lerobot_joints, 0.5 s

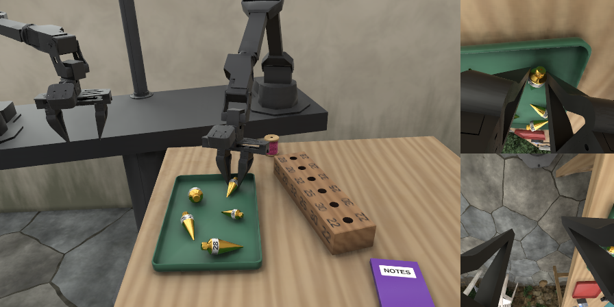R joints 48 32 66 -2 82 49, 403 -97 136, 3 -2 -100, 1 100 -2, 66. L joints 29 30 96 1 39 -3, 496 228 19, 23 -14 -96, 52 85 0, 21. Camera 1200 107 458, -88 14 -45, 19 98 -5
{"right_j1.pos": 48.2, "right_j2.pos": 32.2, "right_j3.pos": 65.9, "right_j4.pos": -2.0, "right_j5.pos": 82.0, "right_j6.pos": 48.8, "right_grip.pos": 100, "left_j1.pos": 28.8, "left_j2.pos": 29.8, "left_j3.pos": 96.0, "left_j4.pos": 1.0, "left_j5.pos": 38.8, "left_j6.pos": -3.5, "left_grip.pos": 32}

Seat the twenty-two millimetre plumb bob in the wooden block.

{"right_j1.pos": 48.2, "right_j2.pos": 32.2, "right_j3.pos": 65.9, "right_j4.pos": -2.0, "right_j5.pos": 82.0, "right_j6.pos": 48.8, "right_grip.pos": 100, "left_j1.pos": 28.8, "left_j2.pos": 27.7, "left_j3.pos": 93.5, "left_j4.pos": -2.0, "left_j5.pos": 43.3, "left_j6.pos": -7.8, "left_grip.pos": 17}
